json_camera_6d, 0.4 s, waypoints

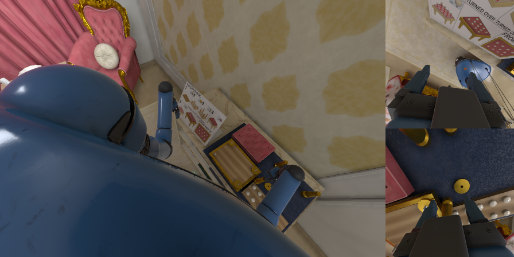R 472 315 795, 0 48 88, 42 80 -44, 66. L -143 -104 876, 0 48 88, 82 50 -27, 94. Base. Camera 945, 0 -48 -87
{"right": {"position": [0.472, 0.315, 0.795], "rotation": [0.907, -0.367, 0.206, 0.421, 0.796, -0.435], "gripper": 0.066}, "left": {"position": [-0.143, -0.104, 0.876], "rotation": [0.566, -0.722, 0.398, 0.825, 0.495, -0.273], "gripper": 0.094}, "base": [0.000, 0.000, 0.000]}

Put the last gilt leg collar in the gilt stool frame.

{"right": {"position": [0.498, 0.356, 0.803], "rotation": [0.922, -0.337, 0.189, 0.387, 0.808, -0.444], "gripper": 0.066}, "left": {"position": [-0.143, -0.104, 0.876], "rotation": [0.566, -0.722, 0.398, 0.825, 0.495, -0.274], "gripper": 0.094}, "base": [0.000, 0.000, 0.000]}
